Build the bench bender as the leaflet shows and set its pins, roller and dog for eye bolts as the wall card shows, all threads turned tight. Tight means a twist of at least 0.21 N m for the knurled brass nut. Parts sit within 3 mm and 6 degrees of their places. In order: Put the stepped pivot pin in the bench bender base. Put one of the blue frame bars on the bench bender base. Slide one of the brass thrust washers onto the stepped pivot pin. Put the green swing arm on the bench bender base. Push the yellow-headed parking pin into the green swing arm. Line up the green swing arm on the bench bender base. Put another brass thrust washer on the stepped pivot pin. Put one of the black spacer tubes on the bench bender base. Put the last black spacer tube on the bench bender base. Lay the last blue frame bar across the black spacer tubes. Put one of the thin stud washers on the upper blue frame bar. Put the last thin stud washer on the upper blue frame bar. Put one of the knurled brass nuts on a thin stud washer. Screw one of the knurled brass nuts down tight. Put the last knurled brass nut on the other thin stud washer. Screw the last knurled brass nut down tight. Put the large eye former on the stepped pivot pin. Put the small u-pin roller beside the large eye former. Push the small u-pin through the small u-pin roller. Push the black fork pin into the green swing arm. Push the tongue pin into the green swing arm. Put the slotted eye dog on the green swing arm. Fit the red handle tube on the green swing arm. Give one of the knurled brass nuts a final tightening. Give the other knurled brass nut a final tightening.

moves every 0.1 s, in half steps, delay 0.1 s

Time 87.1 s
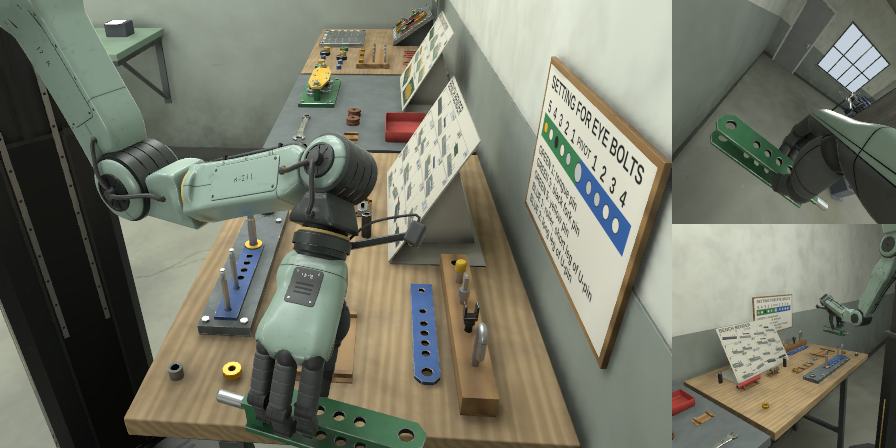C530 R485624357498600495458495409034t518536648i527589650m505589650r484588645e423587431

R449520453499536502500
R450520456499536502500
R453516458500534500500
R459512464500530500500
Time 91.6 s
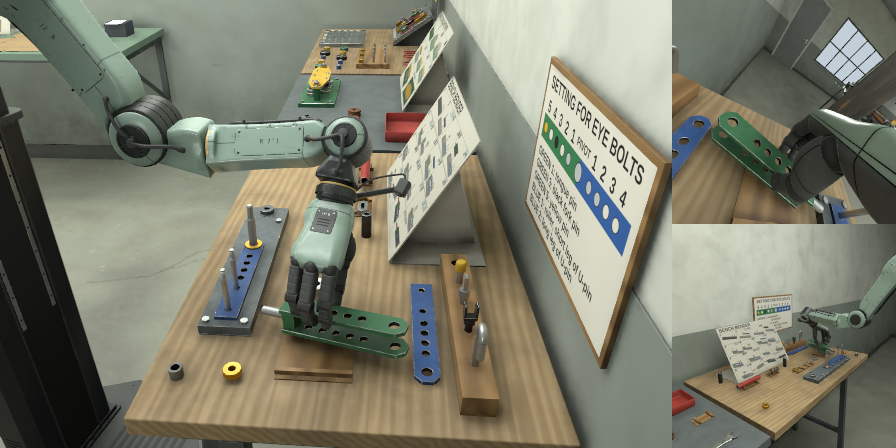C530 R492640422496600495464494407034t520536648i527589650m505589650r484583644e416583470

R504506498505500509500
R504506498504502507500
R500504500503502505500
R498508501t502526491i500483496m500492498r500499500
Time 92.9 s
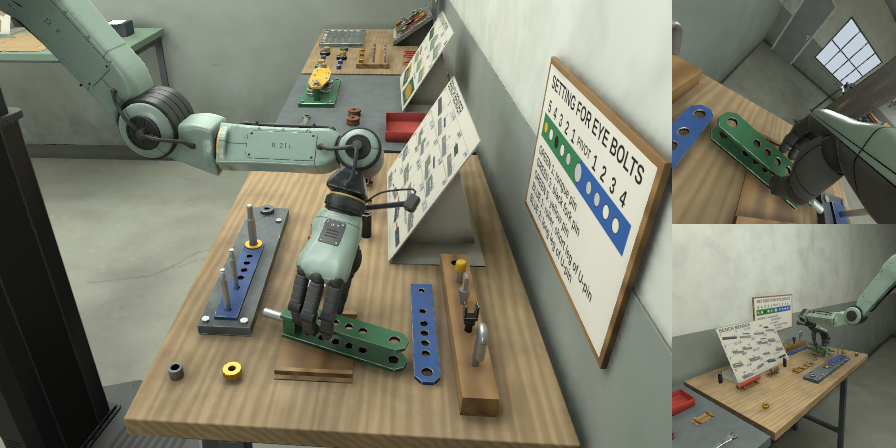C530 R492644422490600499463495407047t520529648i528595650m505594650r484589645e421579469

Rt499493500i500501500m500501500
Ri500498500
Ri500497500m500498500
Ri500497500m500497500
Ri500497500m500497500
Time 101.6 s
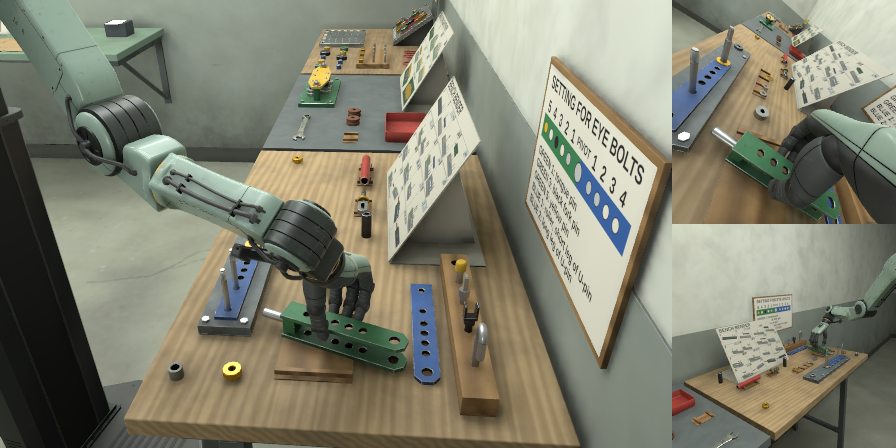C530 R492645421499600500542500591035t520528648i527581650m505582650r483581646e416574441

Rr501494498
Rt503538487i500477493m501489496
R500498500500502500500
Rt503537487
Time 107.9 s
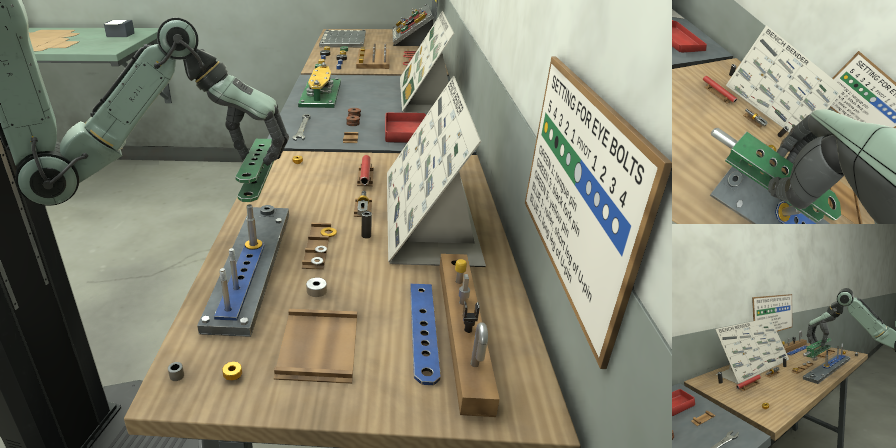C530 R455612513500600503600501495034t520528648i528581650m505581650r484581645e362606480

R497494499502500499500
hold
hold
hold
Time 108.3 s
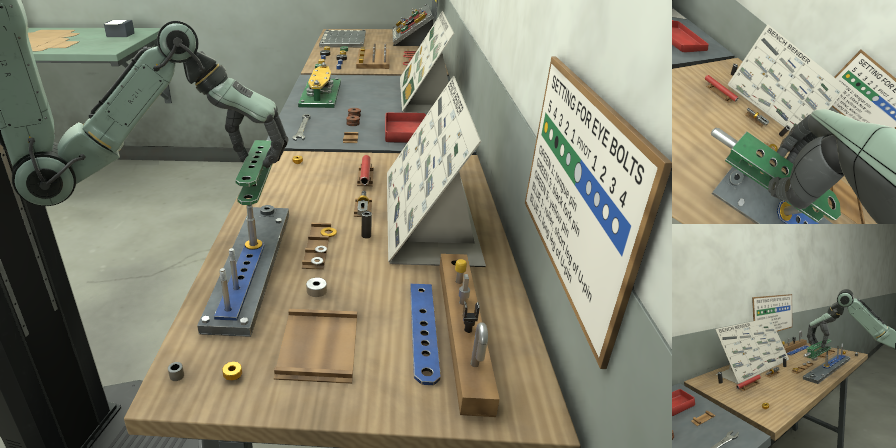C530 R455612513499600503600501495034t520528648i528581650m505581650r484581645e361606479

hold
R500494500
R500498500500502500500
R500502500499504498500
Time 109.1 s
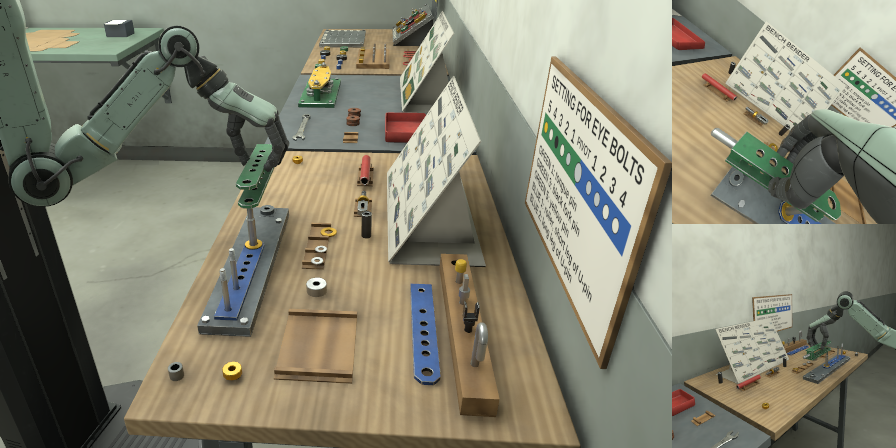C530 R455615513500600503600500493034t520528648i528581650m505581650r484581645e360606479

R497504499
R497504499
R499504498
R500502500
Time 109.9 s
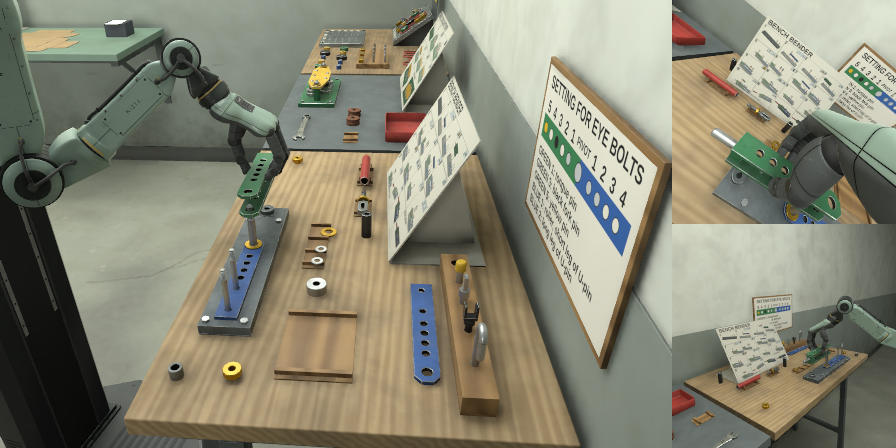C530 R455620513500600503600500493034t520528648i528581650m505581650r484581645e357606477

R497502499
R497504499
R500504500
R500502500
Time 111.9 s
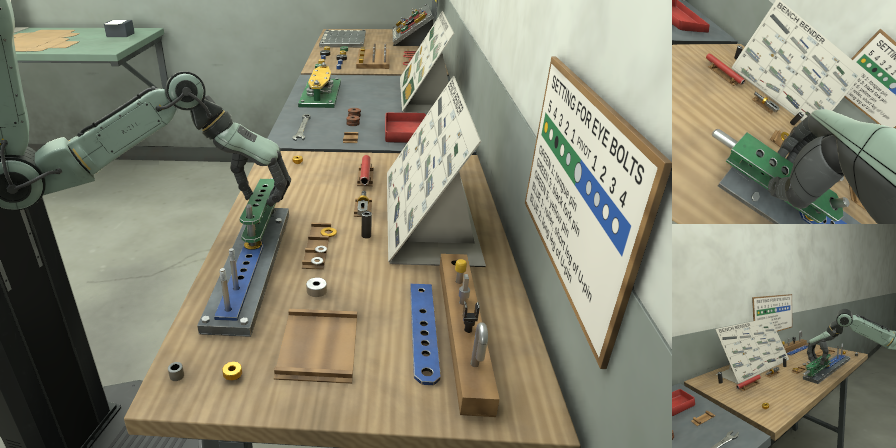C530 R455636513500600503600500495034t520528648i526581650m505581650r485581645e349605474

Rt500499500i500501500m500501500r500501500
hold
Ri500501500m500501500r500501500
Rt500500499m500501500r500501500
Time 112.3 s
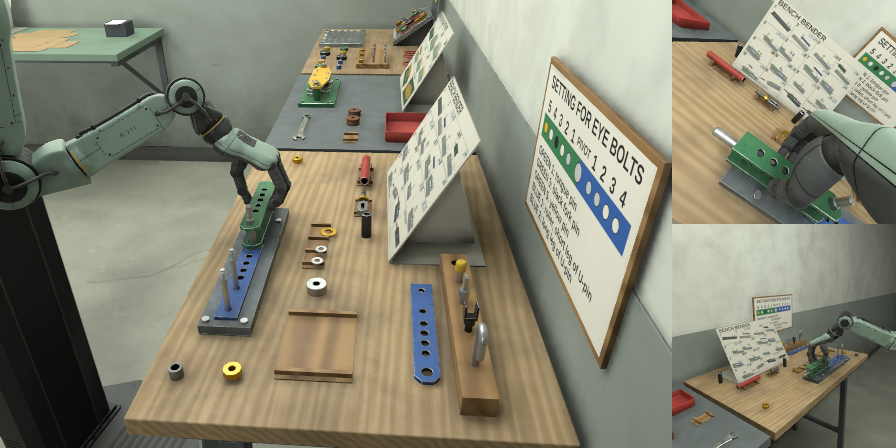C530 R455637513501600503600500495038t520526649i526583651m505583650r484582645e349605474

Rt500498500i500503500m500503500r500503500
Rt500495500i500507500m500507500r500508500
Rt500493500i500510499m500509500r500510500
Rt500495500i501506499m500506500r500507500
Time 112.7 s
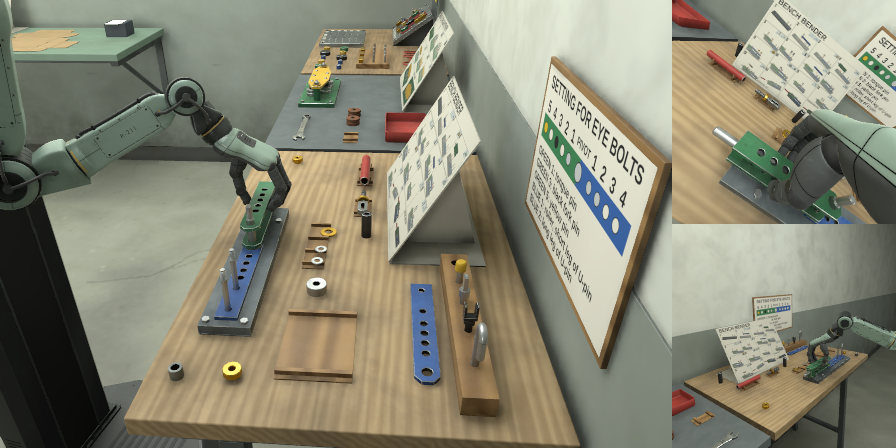C530 R454637513500600503600500495043t520524648i526586651m505586650r484586645e349605474

Rt500498500
hold
Ri500499500
Rt500501500
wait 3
R500480500
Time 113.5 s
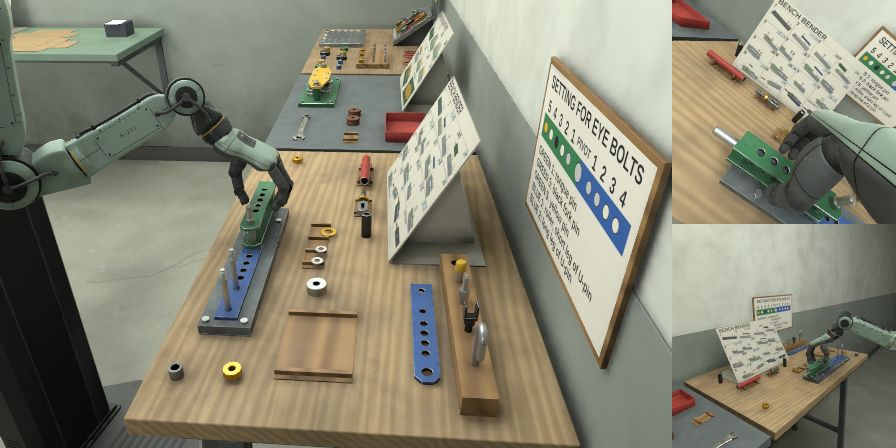C530 R454638513500600503600500495052t520521648i527592650m505592650r484592645e349605474

R500462500
R500462500
R500474500
R500488500
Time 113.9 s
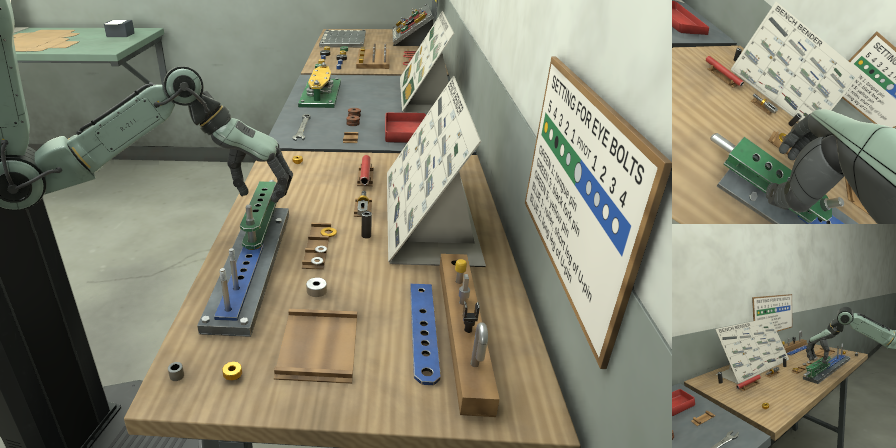C530 R454631513501600503600500495052t520521648i527591650m505592650r484592645e351606475

R500496500
hold
hold
hold
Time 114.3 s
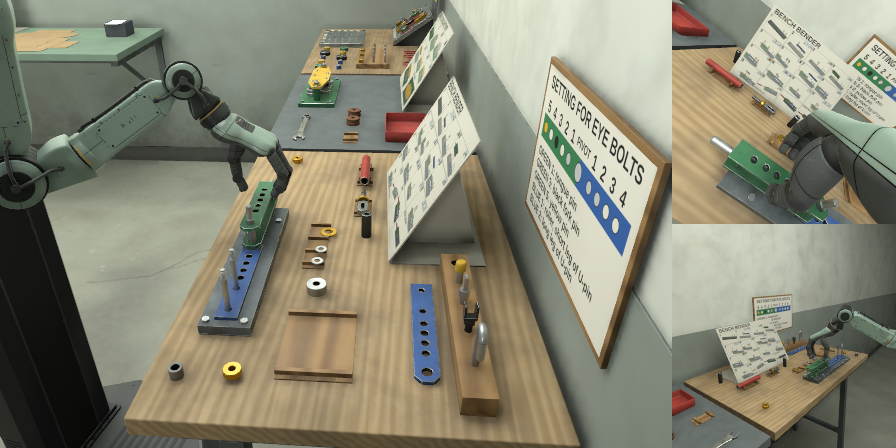C530 R454630513500600503600500495052t520521648i527591650m505592650r484592645e352606475

hold
hold
R502502499
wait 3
Rt500499501i500502501m500499499
Rt500492502i498510502m500488494r500493498
Rt500480502i496519502m501470476r500474486
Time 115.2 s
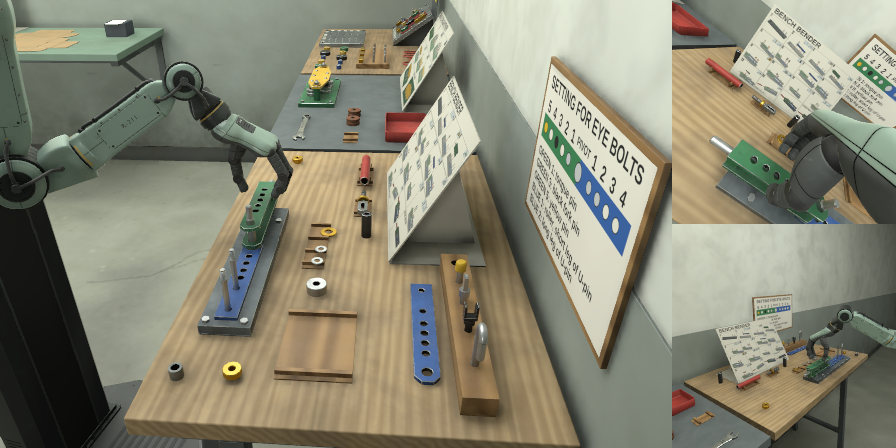C530 R455630513500600503600500495055t519518649i527595651m505589648r484591645e352606475

Rt500472499i493528498m502463453r501460462
Rt500475497m503476454r502466444
Ri496513497m502492467r502482455
Rm501499486
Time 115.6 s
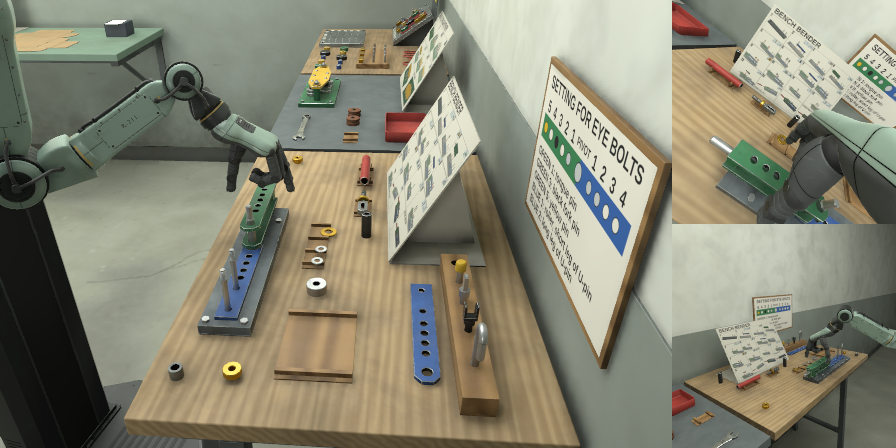C530 R455630513500600503600500495080t519489648i520623649m508553597r486548590e352606475

Ri500502499m500499493r501499492
Rr500501495
Rr500501496
Ri500501500
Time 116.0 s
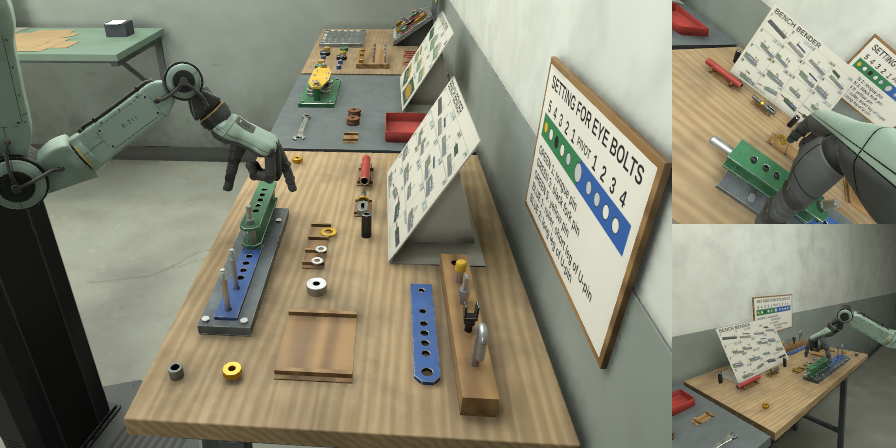C530 R455630513500600503600500495082t519487647i520624648m508553590r487548581e352606475

hold
R509498495t500507501i499490502
R528498481t500511501i500486502
R550498467t500513501i500485501
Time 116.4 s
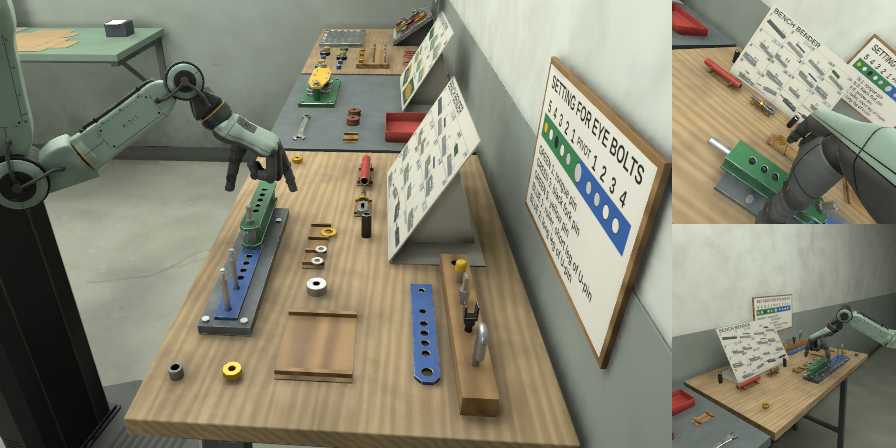C530 R457630511500600503600500495072t520493649i519616650m508552590r487548580e354606476

R568498453498500501500t500511500i500489500
R581496444t500511500i500490500
R585496442499502498500t500511500i500490500
R583494443499502498500t500511500i500489500
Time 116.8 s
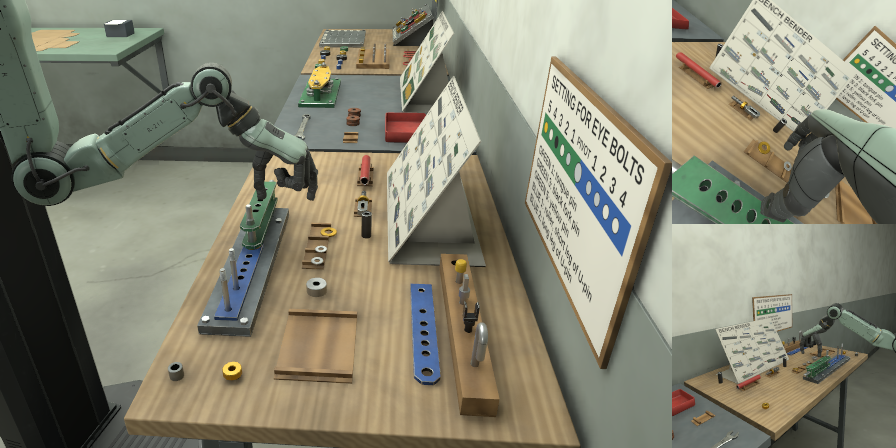C530 R475629499500600503600500494051t520507649i520602650m508552590r487548580e367606481

R583494443t500511500i500489500
R585496442497502499500t500510500i500489500
R585496442t500510500i500489500
R583496443t500510500i500493500
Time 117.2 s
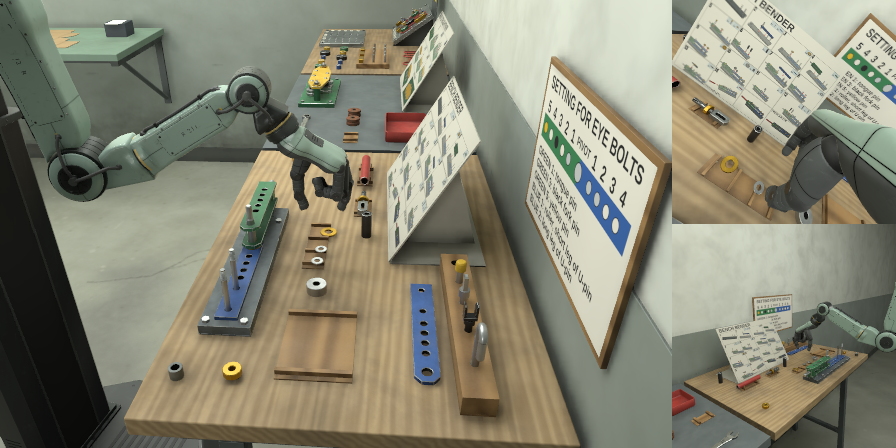C530 R493628486499600502600501493031t520520649i520588650m508552590r487548580e384604480

R583496443t500510500i500494500
R583496443499502498500t500501499i500495499
R585496442t501511497i502483496m500500498r500500498
R586496444496502497500t500501500i500498500m500501500r500500499
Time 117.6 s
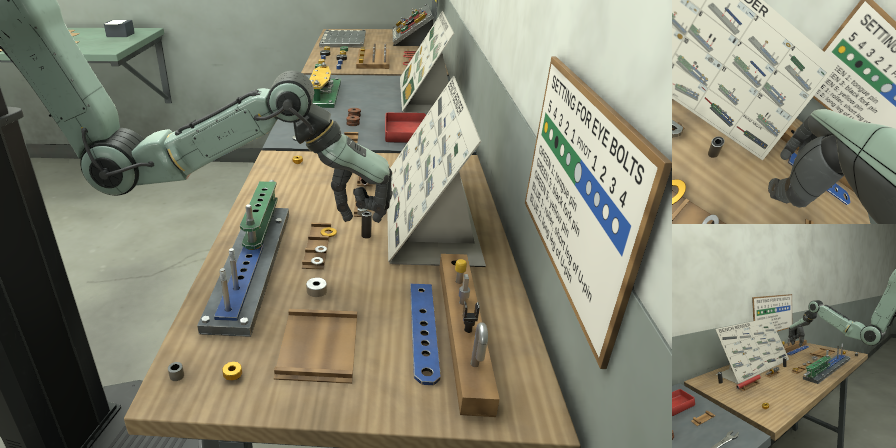C530 R510628475499600502600501493021t519527648i520582650m508552589r487548580e397600478

R584496445t500502501m500500501r500500501
R584496445t500500501i500502501m500500501r500500501
R583496443499502498500t501516497i502485496m500500497r500500498
R583496443t500501500i500502500m500499500r500501500
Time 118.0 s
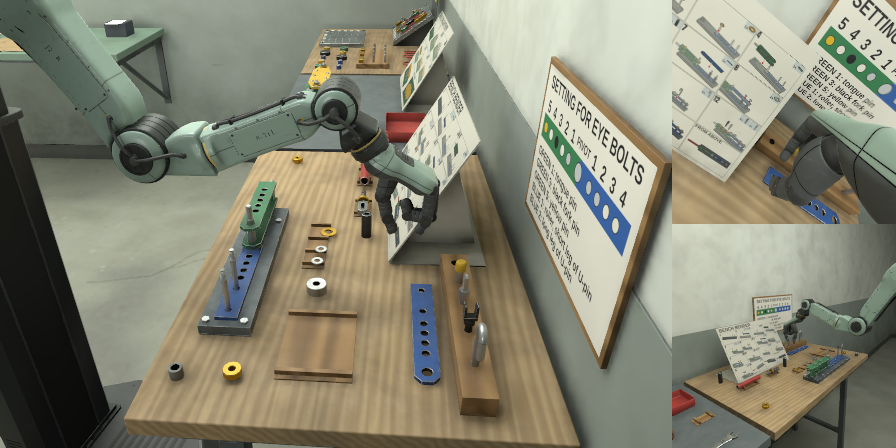C530 R531627460499600501600501492011t520534648i521575649m508553589r487548579e419589471

R581496449m500500501r500500501
R573498453
R559502462i499504501
R539510475
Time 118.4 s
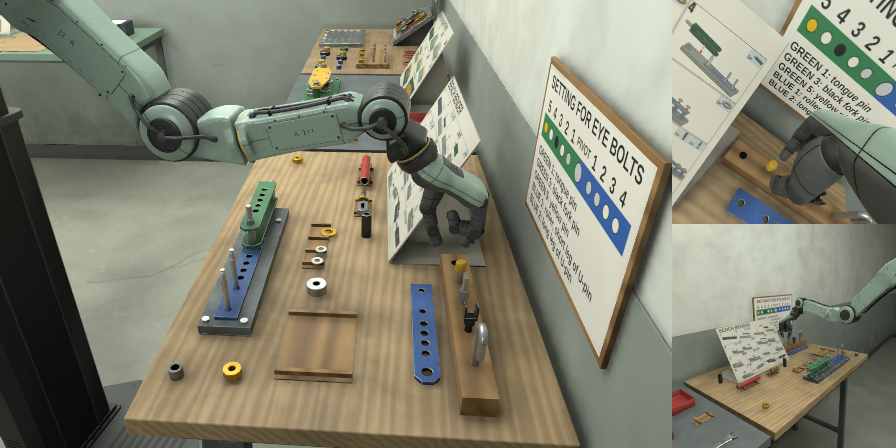C530 R547626449499600501600501492016t520532648i521581650m508553590r487548580e433576464

R518518491
R504518503
hold
R499502503497502499500
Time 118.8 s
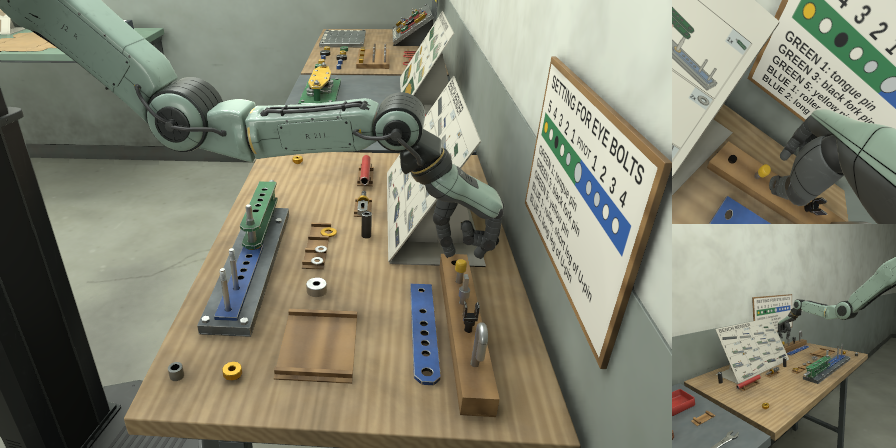C530 R549629447500600500600500491016t520532648i520582650m508553590r487548580e435574464

hold
R500502500500500500500
hold
hold
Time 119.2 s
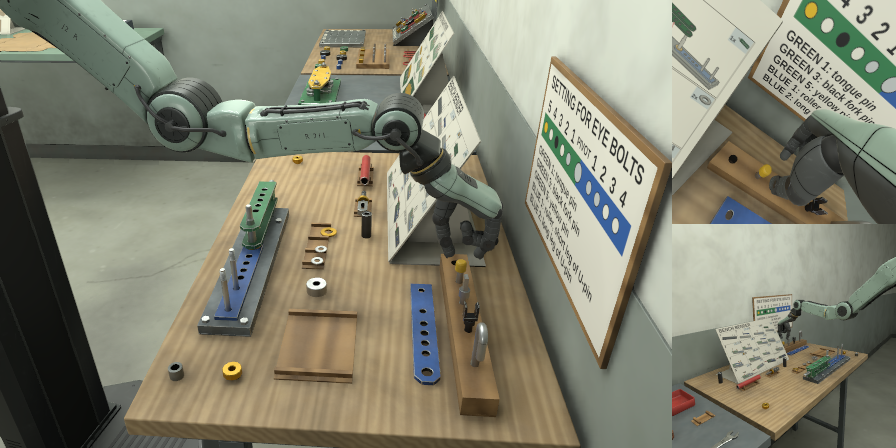C530 R549630447500600500600500491016t520532648i520582650m508553590r487548580e435574464

hold
R500514509
R499528516
R498532514
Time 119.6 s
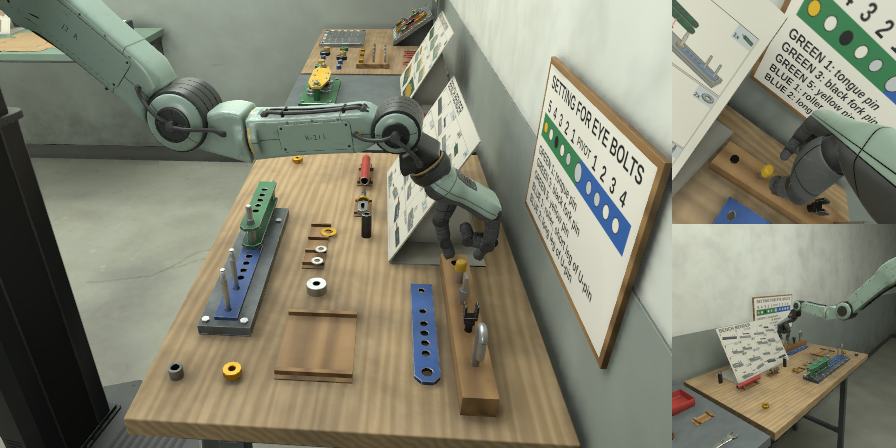C530 R549632449500600500600500491016t520532648i520582650m508553590r487548580e435574464

R502528508
R500524504
R500516500
R500508500
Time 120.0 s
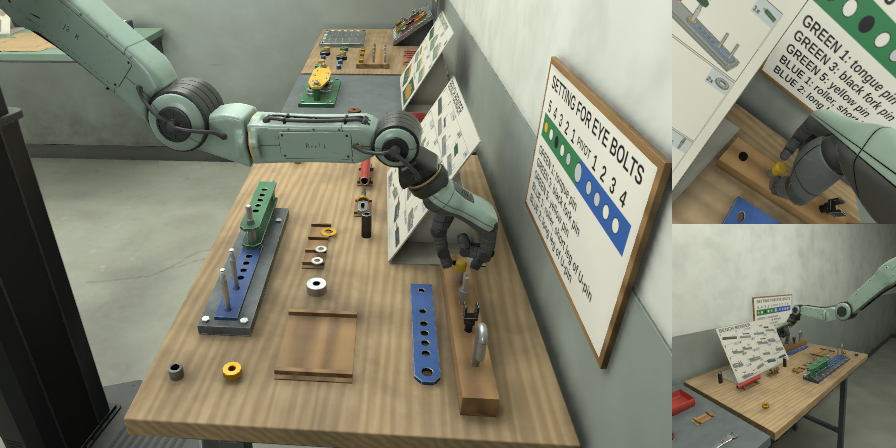C530 R549638450500600500600500491016t520532648i520582650m508553590r487548580e435575465

R500502500
hold
Rt500502500i500497500
Rt500505500i501494500
Rt500505500
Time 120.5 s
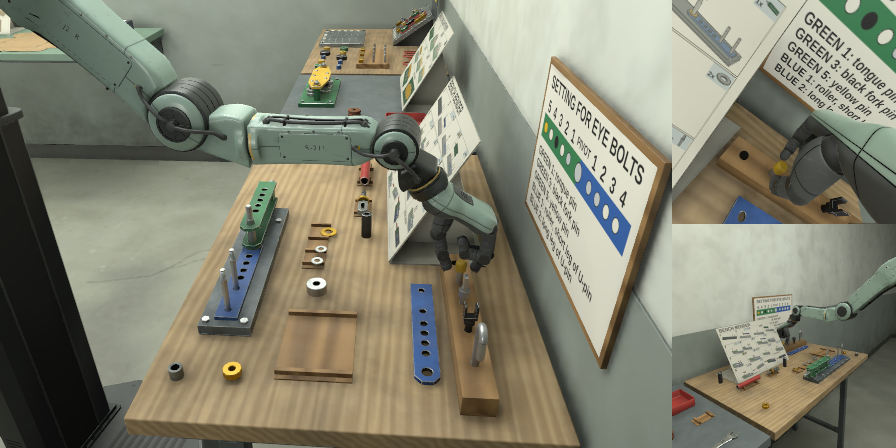C530 R550638450500600500600500491016t520532649i520581650m508553590r487548580e435575465

Rt500504500i501494500
Rt500503500i500494500
Rt500503500i500494500
Rt500504500i500499500
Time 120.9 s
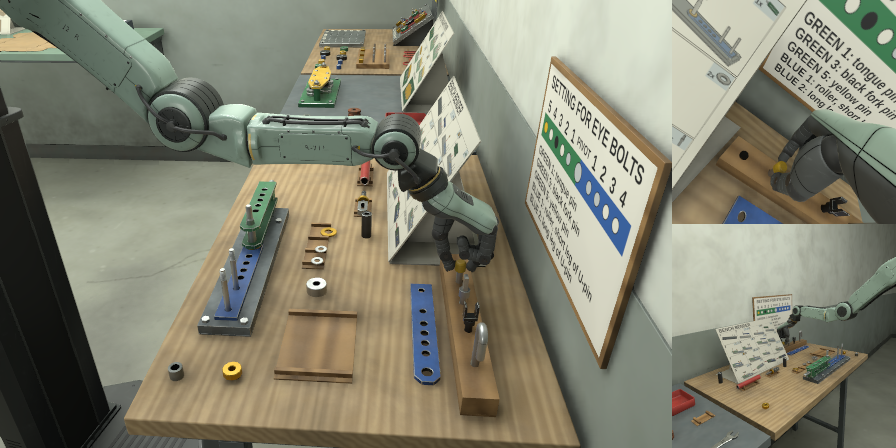C530 R549638450500600500600500491007t520537649i521573651m508553590r487548580e435575465

Rt500502499i501496498m500500499r500500499
Rt500506498i501491497m500500497r500500497
Rt501510497i502487496m500499496r500500496
Rm500500496
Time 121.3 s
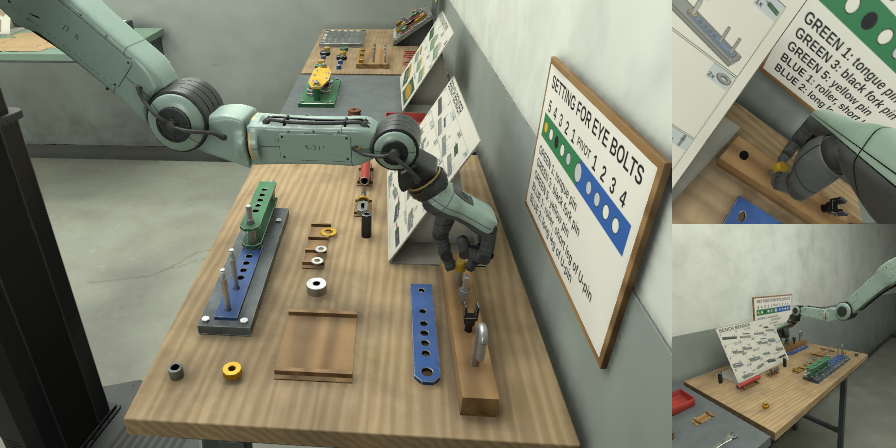C530 R549638450500600500600500491005t520538648i521572650m508553588r487548578e435575465

Rt501511497m500500496r500500496
Rm500500496
Rm500500496r500500497
Rm500500496r500501497
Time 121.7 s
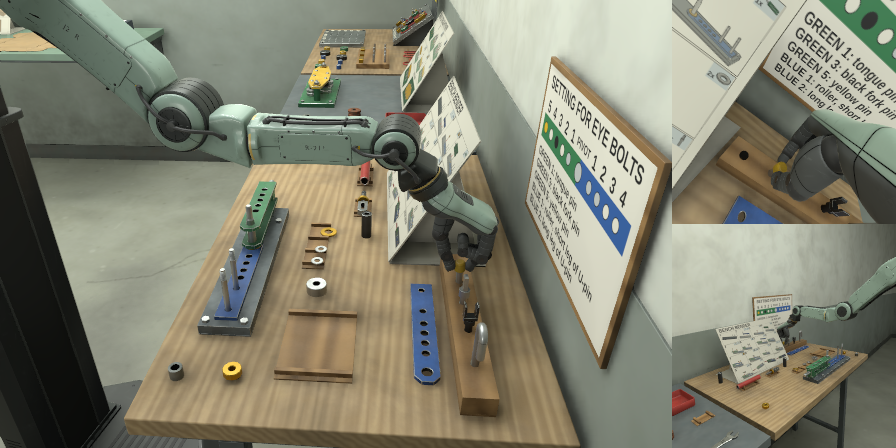C530 R550638450500600500600500491005t520538648i521571650m508553584r487548574e435575465

R500496500
R500484500m500500496r500501497
R500470500
R498462501m500501497r500501497
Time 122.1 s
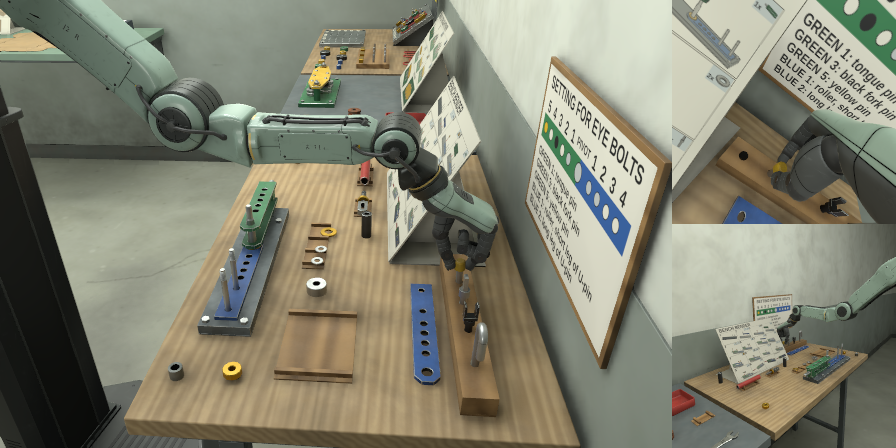C530 R550636450500600500600500491005t520538648i521571650m508553578r487550570e435575465

R495462503
R478468514
R460476527500502500500m500501499r500501499
R442482539500504500500
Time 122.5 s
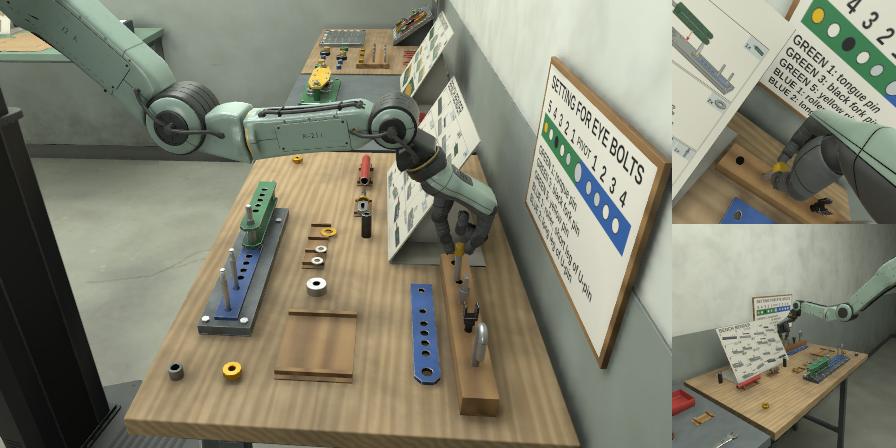C530 R546629452500600499600500491005t520538648i521571650m508554576r487551568e430580467

R431482545501506502500
R422482550501506502500
R418480554501506502500
R416482555501506502500
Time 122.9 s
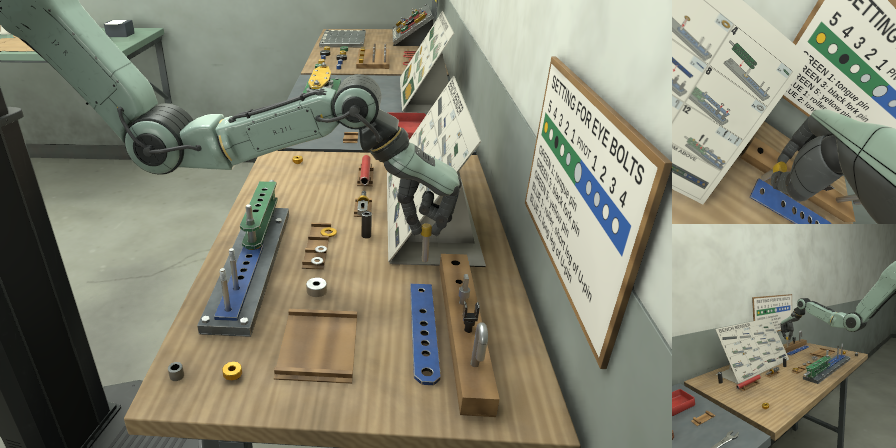C530 R530624463501600500599499486006t520538648i521571650m508555576r487551567e415591474

R417480557501506502500
R415480558501506502500
R414480556499506503500
R416480555499506503500
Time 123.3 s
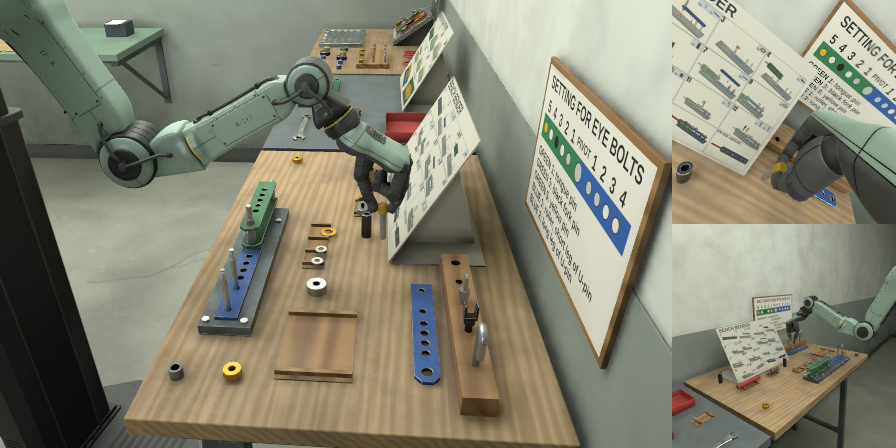C530 R514620474501600500598499482006t520538648i521571650m508555576r487551567e404598478

R416480555502506504500
R418482554502506504500
R421482552501504502500
R431484545499504503500
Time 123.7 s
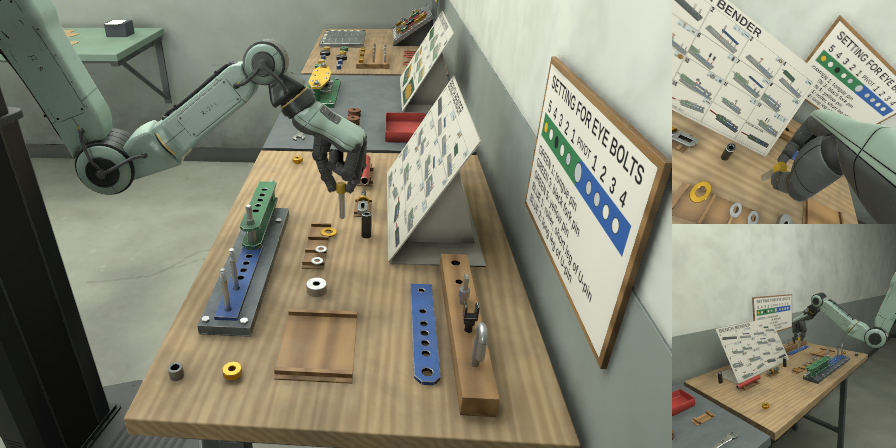C530 R493615487501600500597499477006t520538648i521571650m508555576r487551567e387603483

R442486537499504503500
R460490527
R475496517501502502500
R487498509
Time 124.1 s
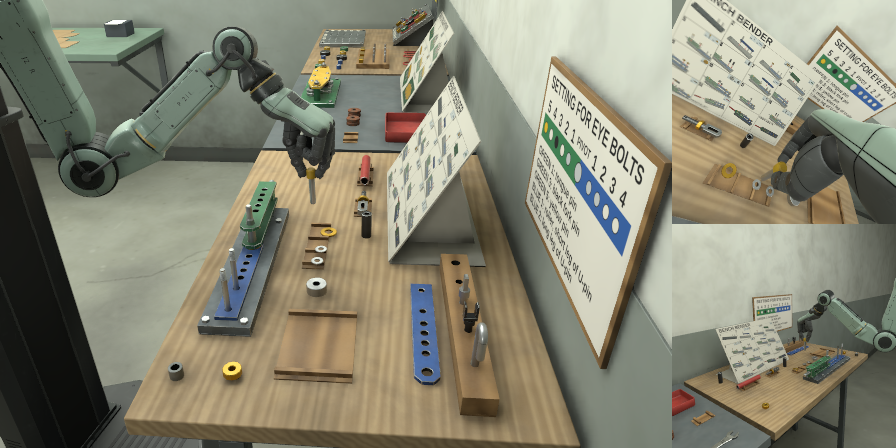C530 R482613494501600499597499475006t520538648i521571650m508555576r487551567e382604484

hold
hold
hold
B495500506
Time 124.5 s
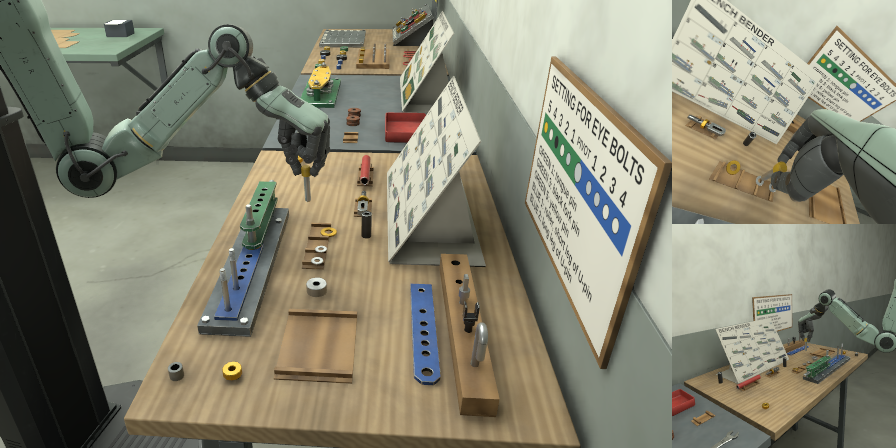C530 R481613496500600499597500474006t520538648i521571650m508555576r487551567e381605484

B483500519
R497496504 B471499534
R490494507 B463498544
B461498546
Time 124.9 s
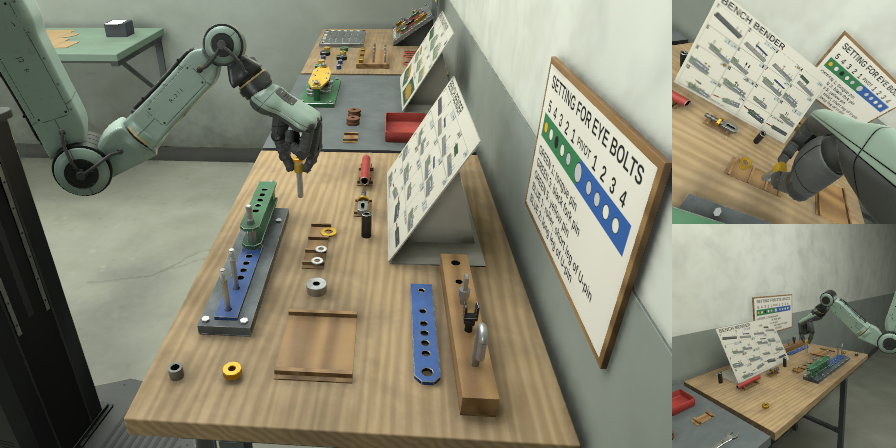C530 R474613504499600500598501479006t520538648i521571650m508555576r487551567e375604488

B465499538
B476499526
B490500512
R509504495
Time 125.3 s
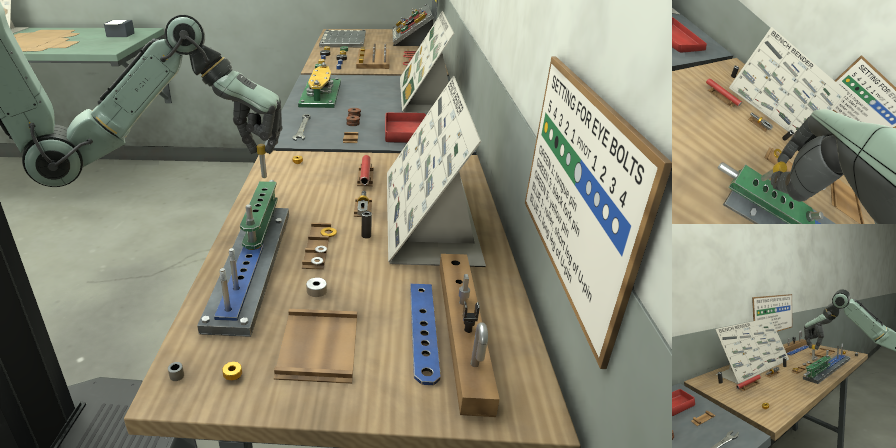C530 R454612525501600499600499492006t520538648i521571650m508555576r487551567e359605495

hold
R502500499
hold
hold
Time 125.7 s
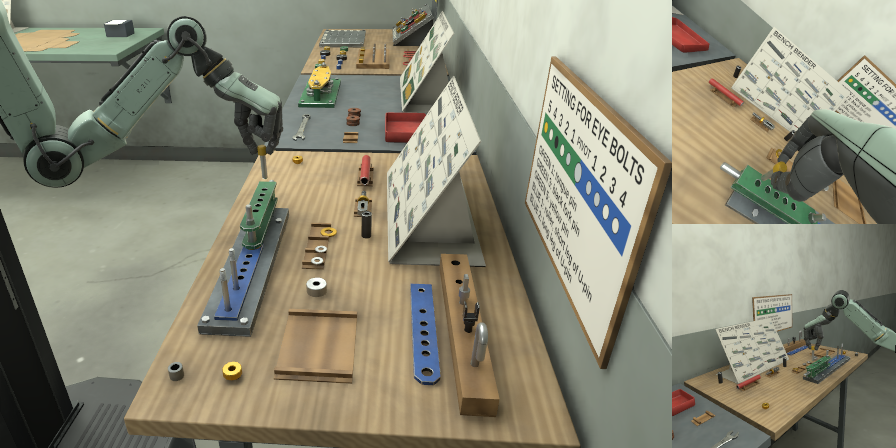C530 R456613524500600500600500491006t520538648i521571650m508555576r487551567e359605495

hold
hold
R504514499
R502524499
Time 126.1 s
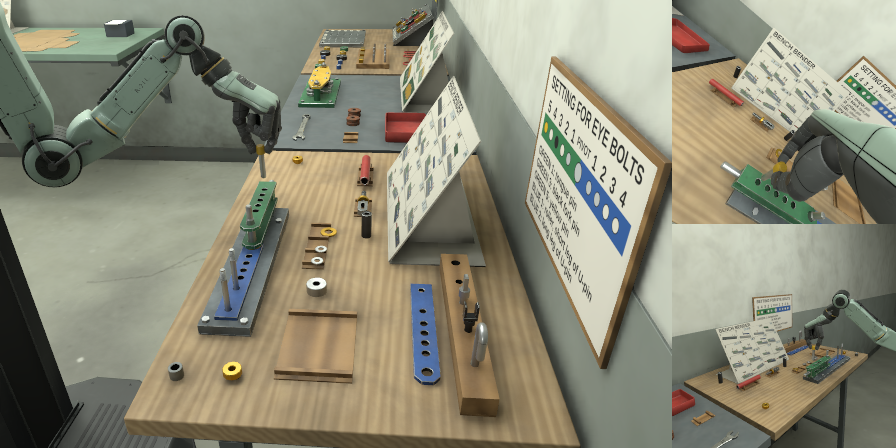C530 R455613524500600500600500491006t520538648i521571650m508555576r487551567e359605495

R500522500
R502516499
R502508499
hold
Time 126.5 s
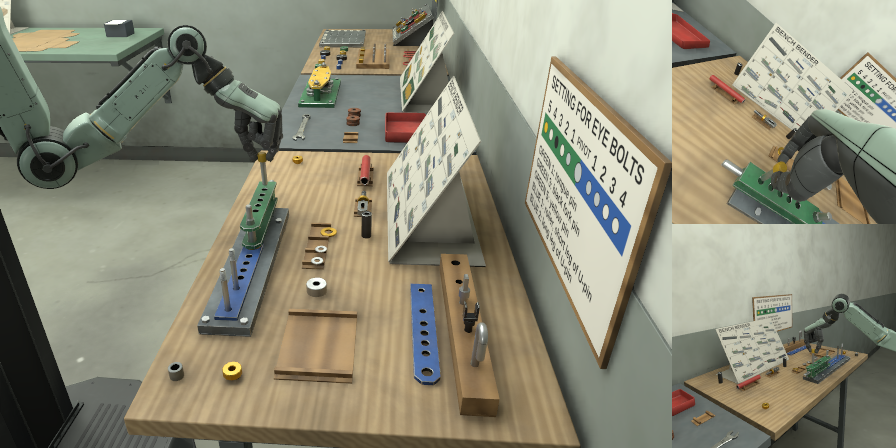C530 R456618524500600499600500491006t520538648i521571650m508555576r487551567e357605494

R500500500
hold
Rt502511497i501490497
hold
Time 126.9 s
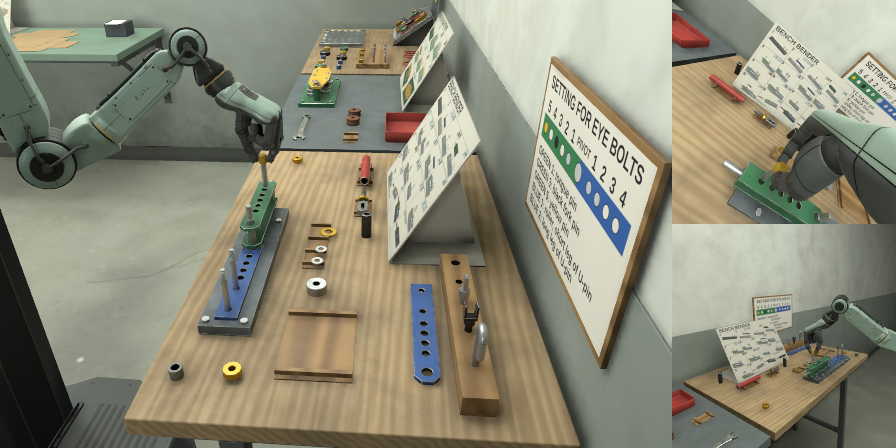C530 R456618524500600500600500491006t520538648i521571650m508555576r487551567e357605494

hold
R497502499501500504500
R497506497502500506500
R499510498
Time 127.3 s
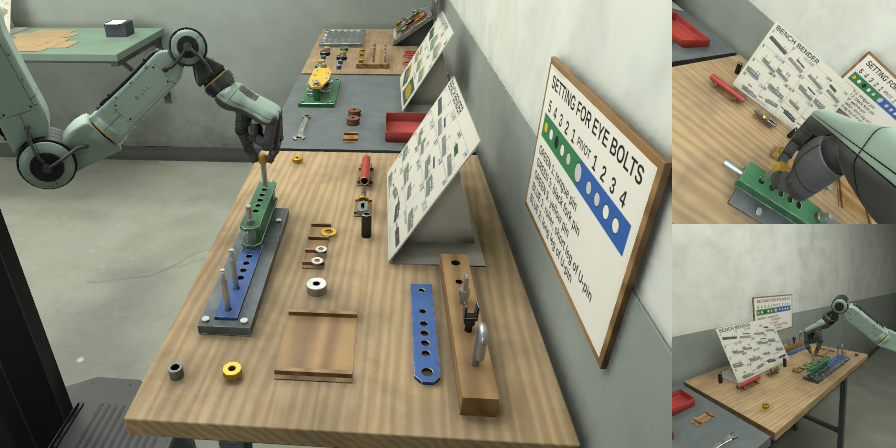C530 R455618524498600500600502492005t520538648i521571650m508555576r487551567e358605494

R499510498
R500510500
R500508500
R500508500
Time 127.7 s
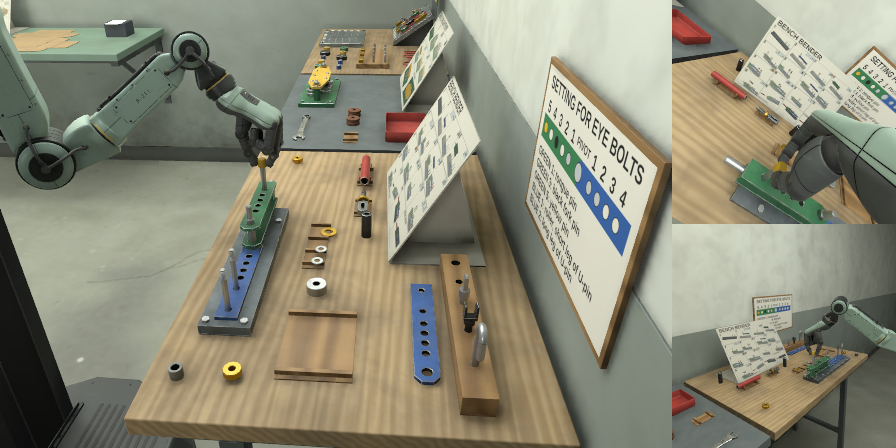C530 R455620523498600500600502491005t520538648i521571650m508555576r487551567e357605494

R500506500
R497504499
hold
hold
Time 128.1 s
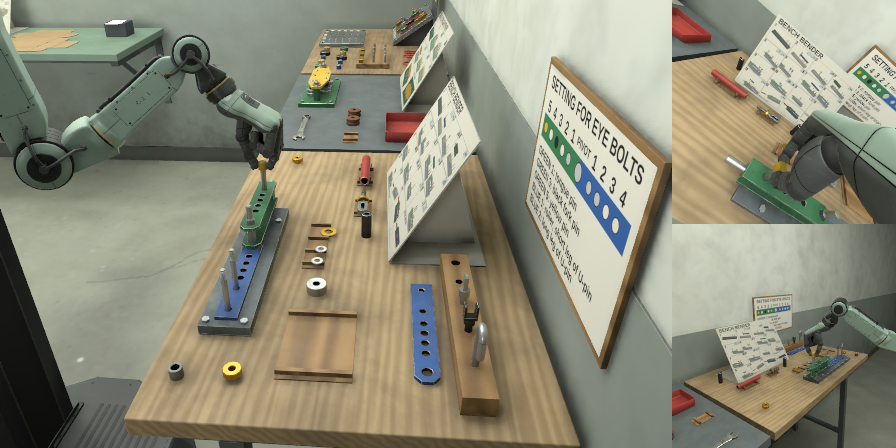C530 R455622523498600500600502491005t520538648i521571650m508555576r487551567e356605493

hold
R500514500503500501500
R500528500
R499534498503500501500
